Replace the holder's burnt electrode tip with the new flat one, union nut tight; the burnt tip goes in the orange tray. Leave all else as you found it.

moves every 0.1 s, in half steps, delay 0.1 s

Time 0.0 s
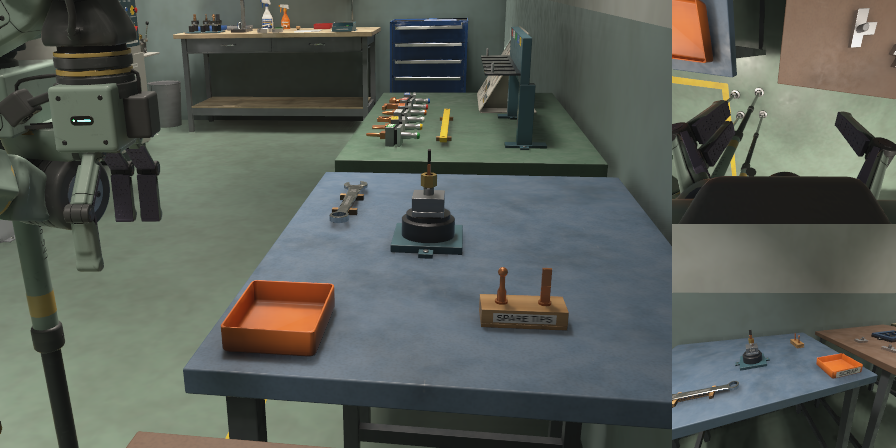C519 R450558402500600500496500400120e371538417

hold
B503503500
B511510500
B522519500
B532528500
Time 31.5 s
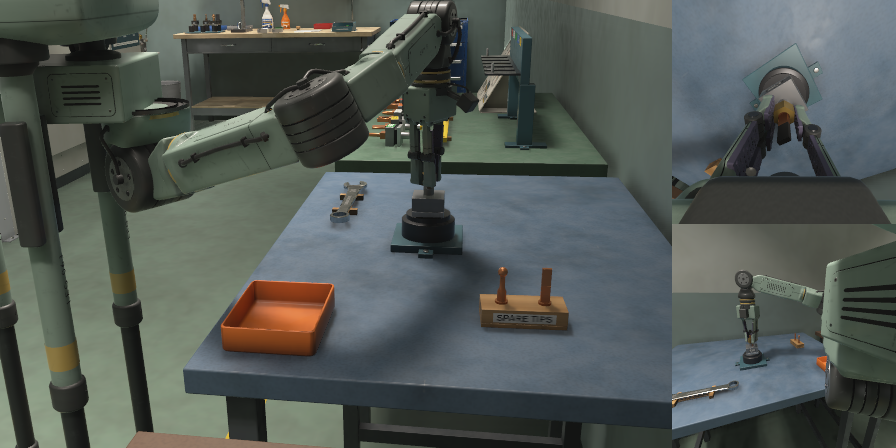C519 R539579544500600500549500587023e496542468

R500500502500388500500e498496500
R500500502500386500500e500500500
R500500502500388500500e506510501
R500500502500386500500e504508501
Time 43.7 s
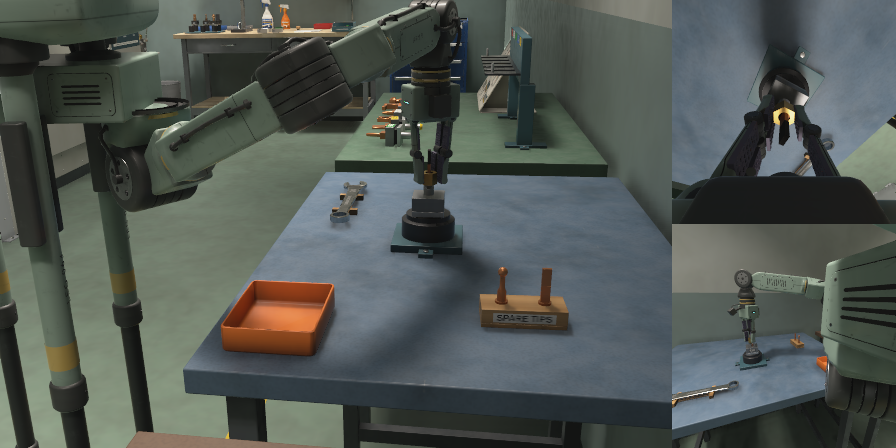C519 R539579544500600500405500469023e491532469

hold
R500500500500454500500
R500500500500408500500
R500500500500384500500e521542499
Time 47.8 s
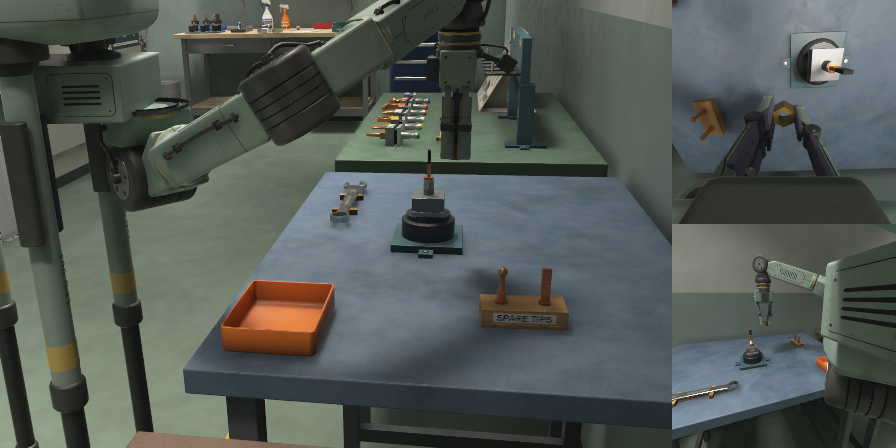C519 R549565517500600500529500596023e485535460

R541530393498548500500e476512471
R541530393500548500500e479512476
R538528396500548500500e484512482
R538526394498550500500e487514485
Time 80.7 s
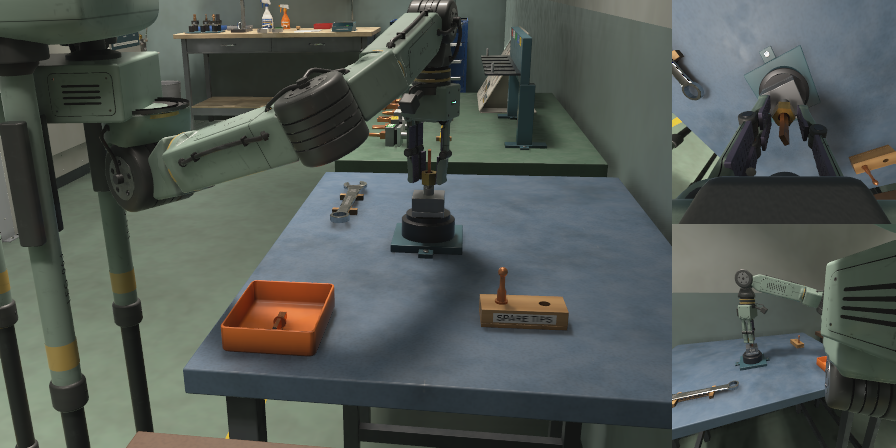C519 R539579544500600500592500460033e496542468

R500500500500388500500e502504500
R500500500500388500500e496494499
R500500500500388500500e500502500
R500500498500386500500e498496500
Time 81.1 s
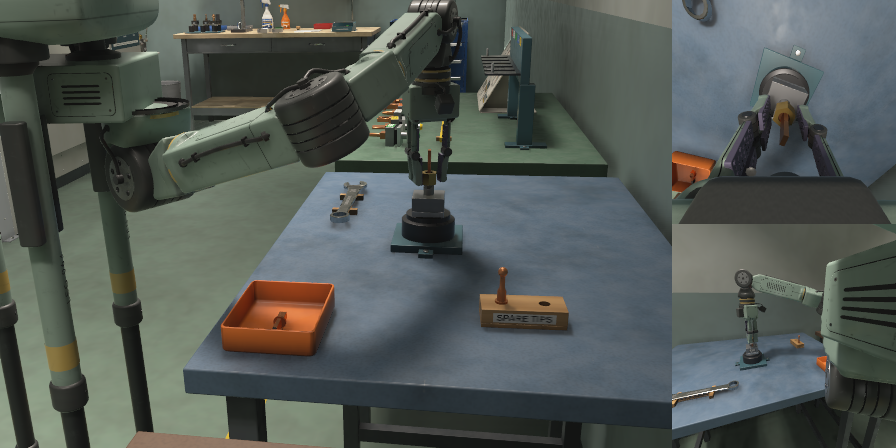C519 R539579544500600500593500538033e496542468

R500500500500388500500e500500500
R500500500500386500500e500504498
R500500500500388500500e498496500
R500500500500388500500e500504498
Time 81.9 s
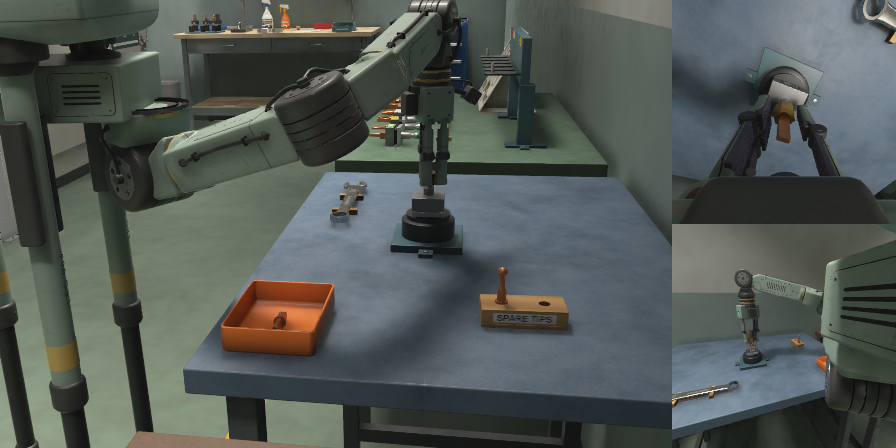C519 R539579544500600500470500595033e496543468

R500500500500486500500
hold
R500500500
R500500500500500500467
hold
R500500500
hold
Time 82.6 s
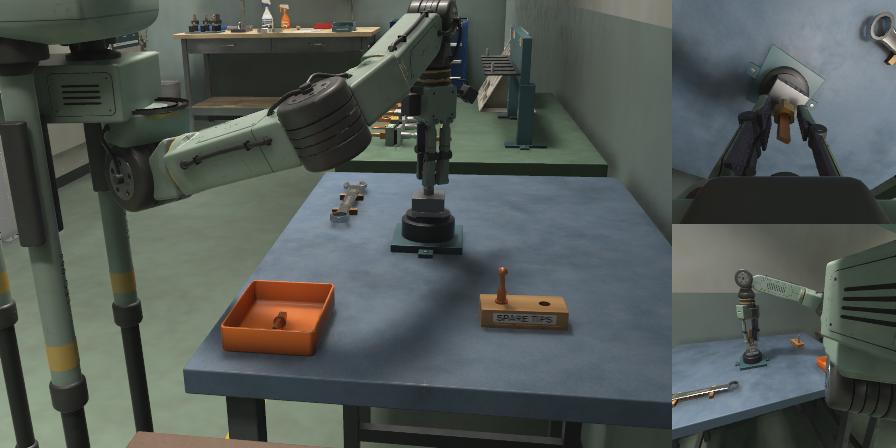C519 R539579544500600500464500593033e497544468

hold
hold
hold
hold
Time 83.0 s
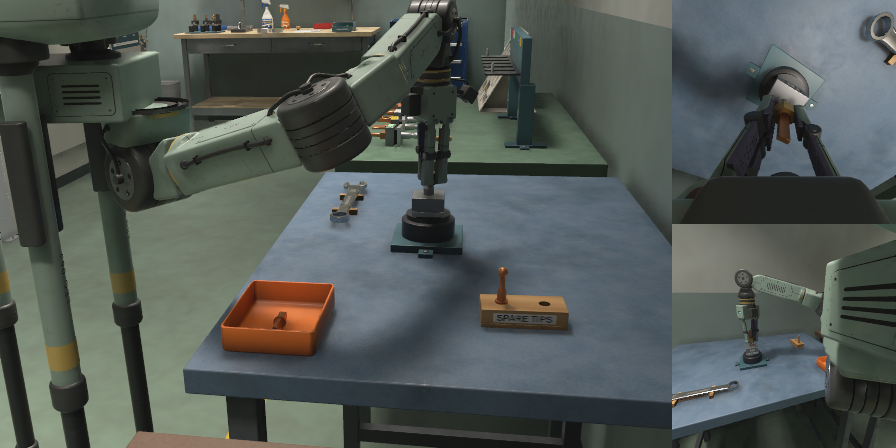C519 R539579544500600500464500593023e497544468

hold
hold
R500500500500544500500e490480498
R500500500500588500500
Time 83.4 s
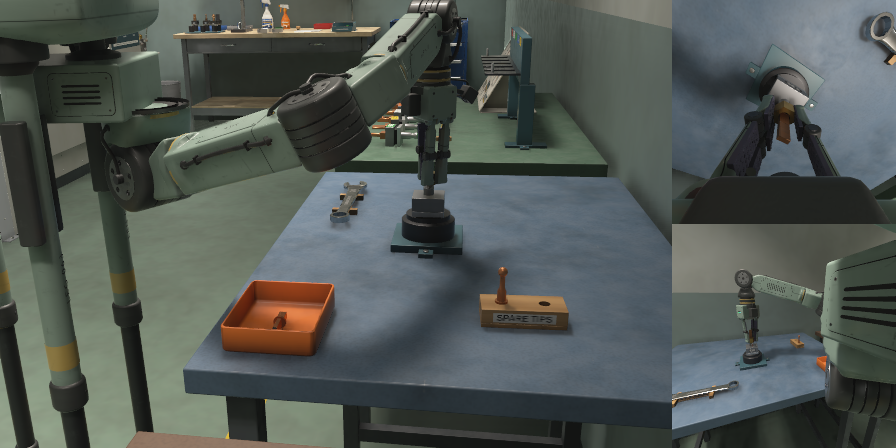C519 R539579544500600500465500594023e496543468

R500500500500610500500e482460500
R500500500500612500500
R500500500500614500500e479456503
R500500500500614500500e487474503
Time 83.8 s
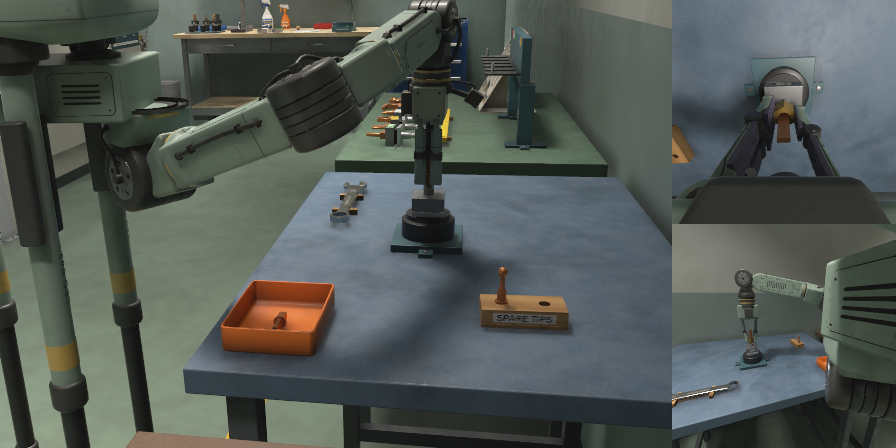C519 R539579544500600500540500592023e492535468

R500500500500612500500e494488501
R500500500500610500500e502502500
R500500500500610500500e500498500
R500500500500612500500e502502500
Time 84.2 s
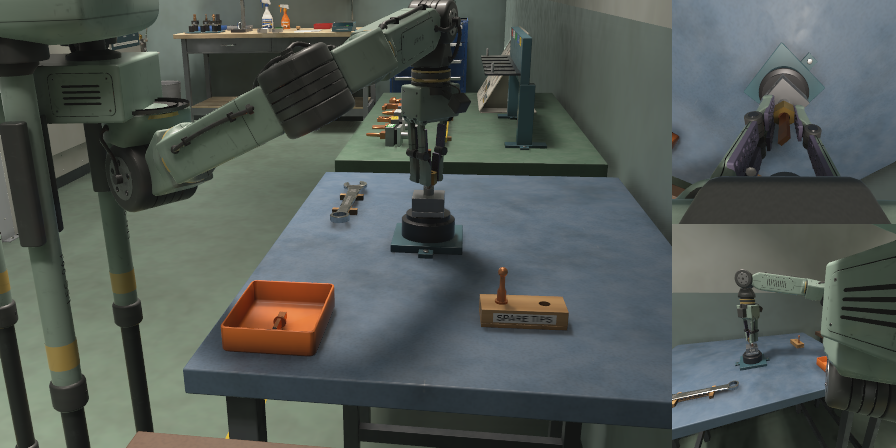C519 R539579544500600500593500536023e492534468

R500500500500614500500e500498502
R500500500500612500500e502504500
R500500500500614500500e501500502
R500500500500610502500e504504501
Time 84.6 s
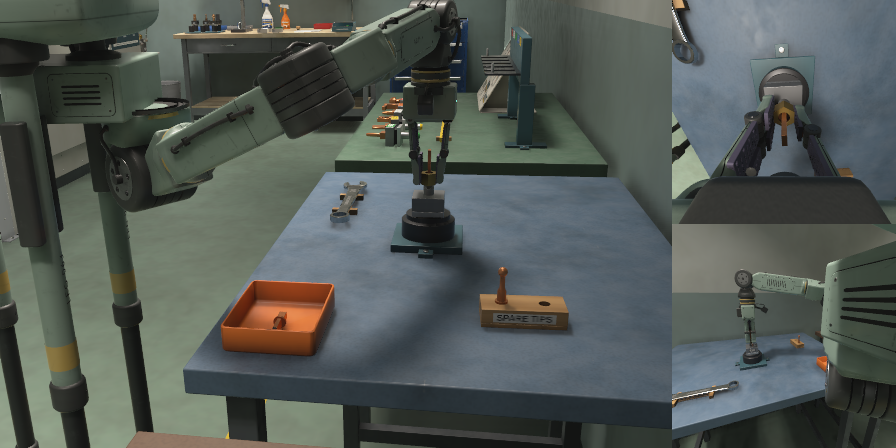C519 R539579544500600500591500459023e492534468

R500500500500610500500e500498502
R500500500500610500500e502502500
R500500500500614500500e500498500
R500500500500614500500e502502500
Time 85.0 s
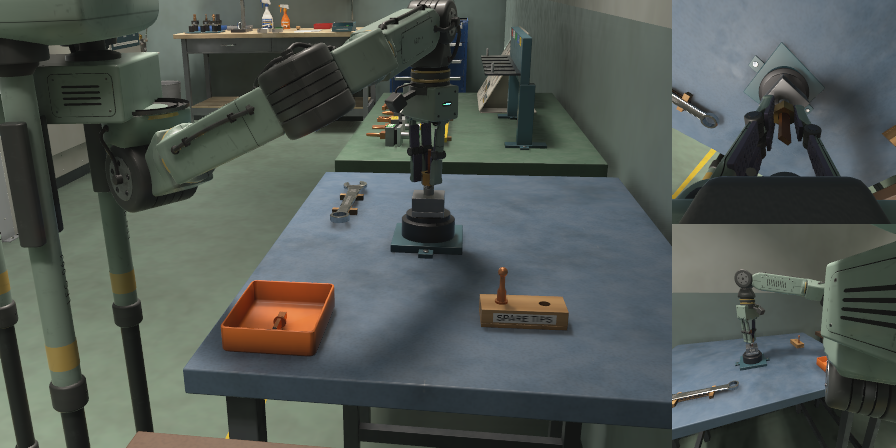C519 R539579544500600500536500407023e492534468

R500500500500614500500e500500500
R500500500500612500500e502504500
R500500500500614500500e500498500
R500500500500612500500
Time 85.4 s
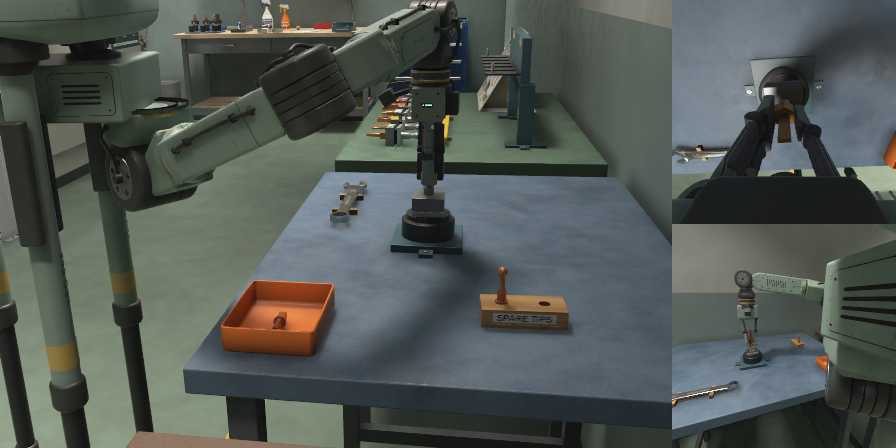C519 R539579544500600500458500409023e492534468

R500500500500610500500e498496500
R500500500500612500500e500502500
R500500500500610500500e502508499
R500500500500608500500
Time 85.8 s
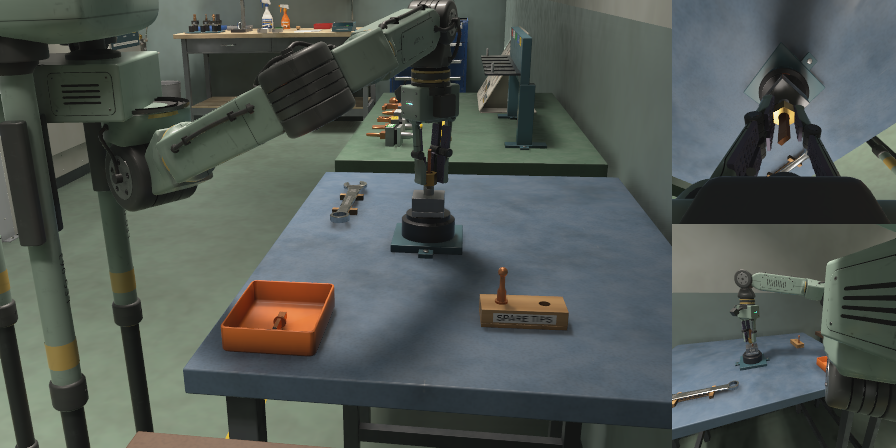C519 R539579544500600500406500466023e492533468

R500500500500576500500
R500500500500538500510
R500500500500514500500
hold
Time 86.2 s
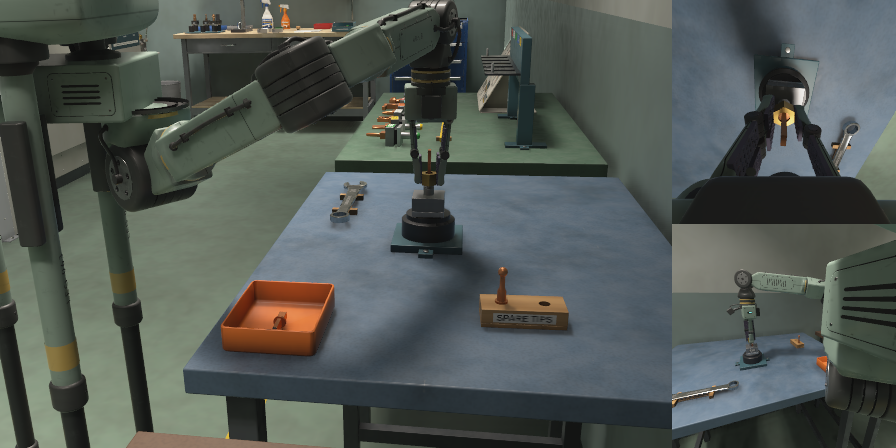C519 R539579544500600500401500511025e491531469

hold
R500500500500492500500
R500500500500456500500
R500500500500416500500e515530498
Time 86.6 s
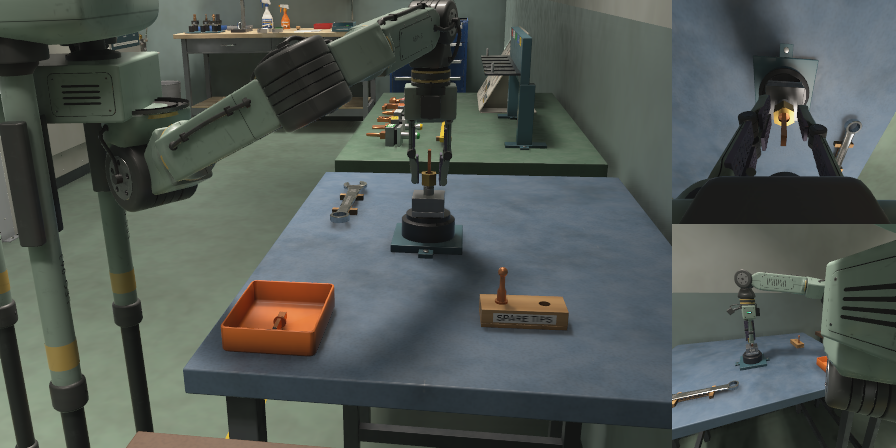C519 R539579544500600500400500507033e491533468

R500500500500390500500
R500500500500388500500
R500500500500388500500e518538500
R500502500500388500500e512526501
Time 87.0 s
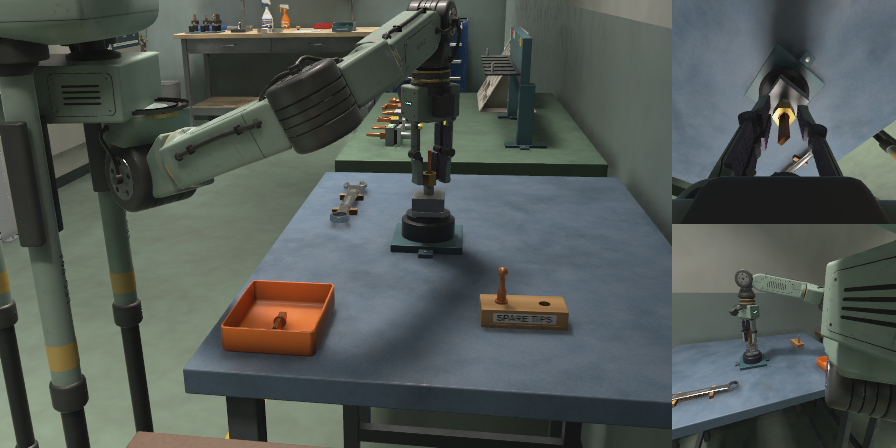C519 R539579544500600500422500438033e495541468

R500500500500388500500e502502500
R500500500500386500500e503504503
R500500500500386500500e498494501
R500502500500386500500e501502502
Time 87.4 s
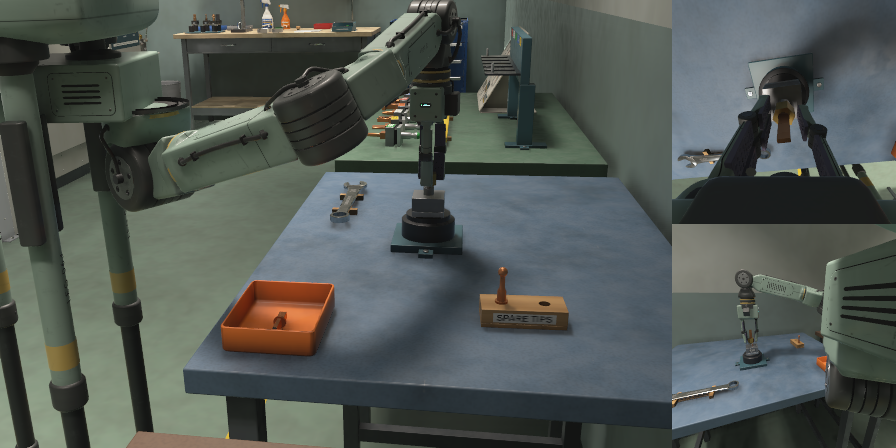C519 R539579544500600500490500401033e496542468

R500500498500388500500e500494502
R500498500500388500500e502500500
R500500500500388500500e502504500
R500500502500386500500e500500500
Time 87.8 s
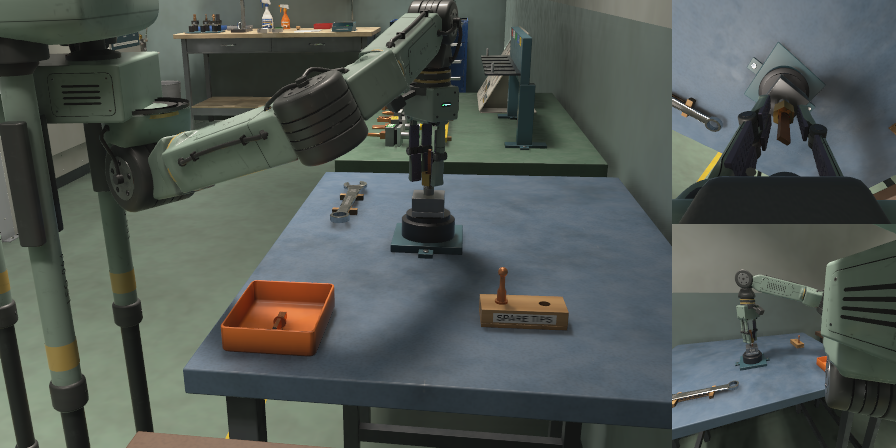C519 R539579544500600500564500423033e496542468

R500500500500388500500e502504500
R500500500500388498500e496492499
R500502500500386500500e500502500
R500500500500386500500e498498500
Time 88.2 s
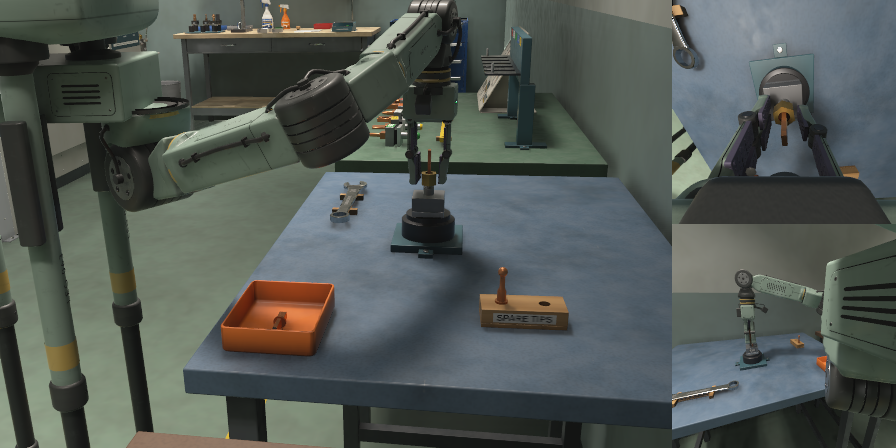C519 R539579544500600500600500492033e496542468

R500498500500388500500e500500500
R500500498500386500500e502502500
R500500500500386500500e500498500
R502500500500386500500e502504500
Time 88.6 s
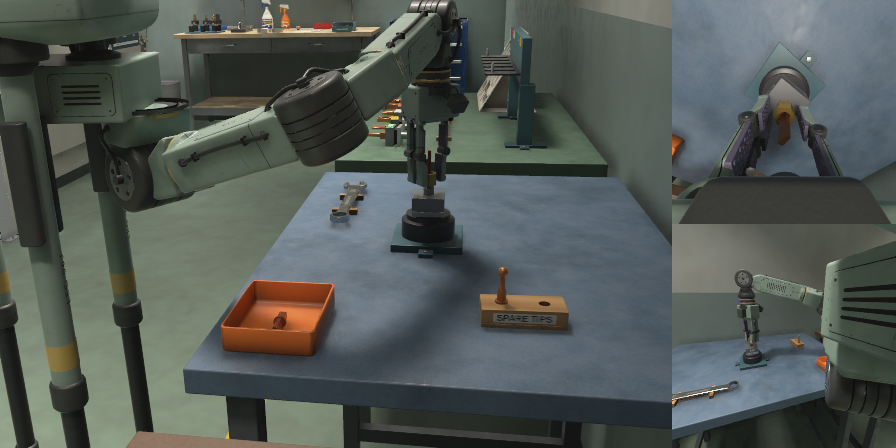C519 R539579544500600500576500565033e496542468

R500500500500386500500e496494499
R500500500500386500500e502504500
R500500500500388500500e499498498
R500500502502394500500e499500498
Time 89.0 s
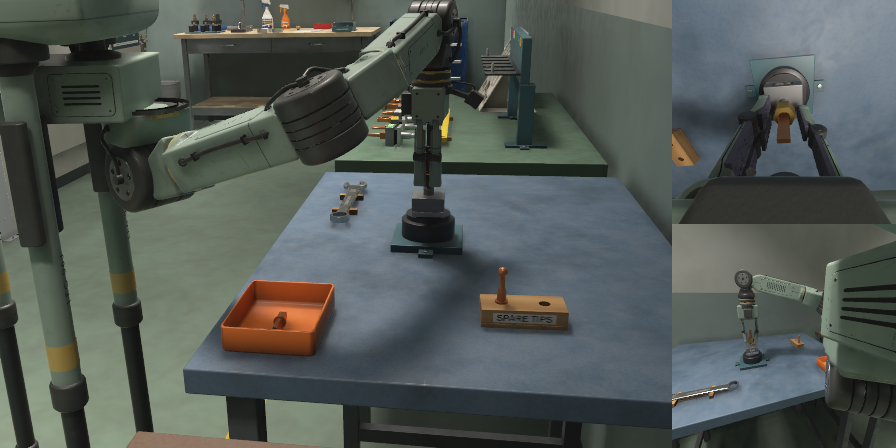C519 R539579544500600500506500600033e496542468

R500500500500426500500
R500500500500460500500
R500500500500484500500
hold
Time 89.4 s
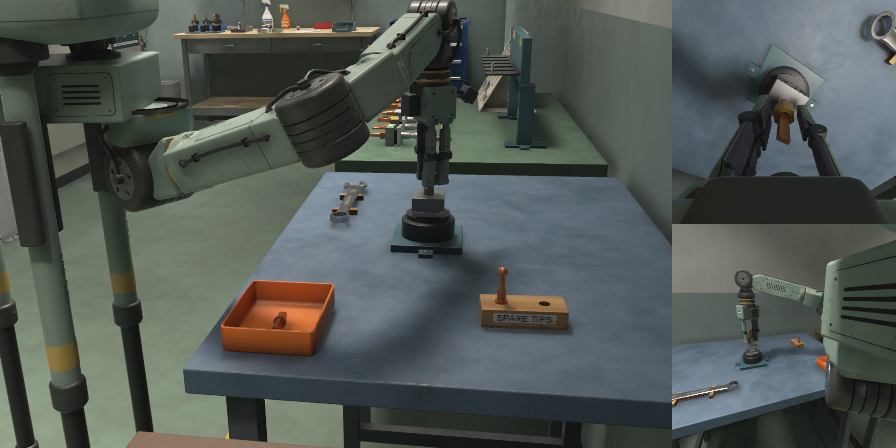C519 R539579544500600500461500592033e496543468

hold
R500500500500502500467
hold
hold
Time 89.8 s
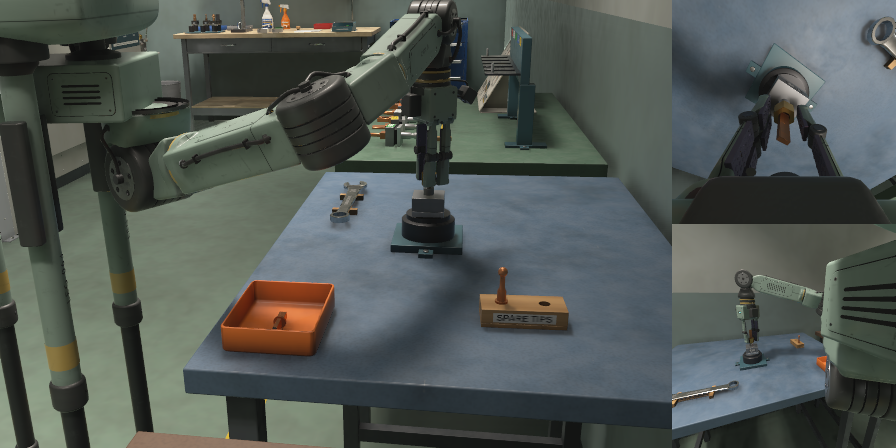C519 R539579544500600500460500592027e496543468

hold
hold
hold
hold
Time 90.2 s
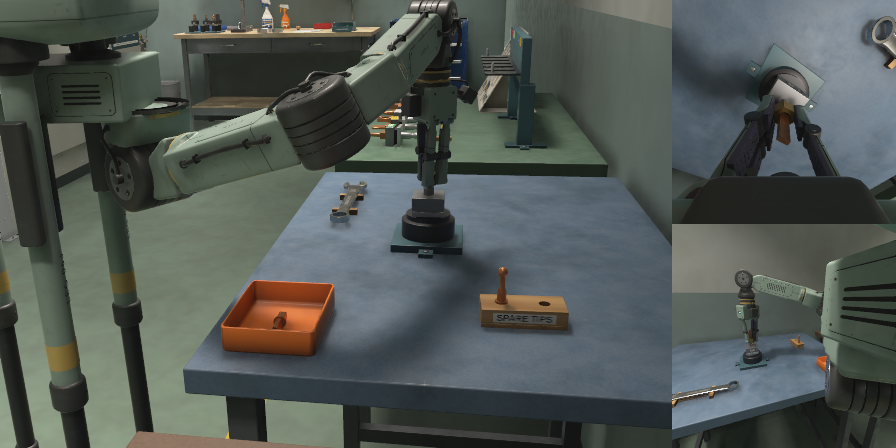C519 R539579544500600500460500592023e496543468

hold
R500500500500544500500e490480498
R500500500500588500500
R500500500500612500500e480458499
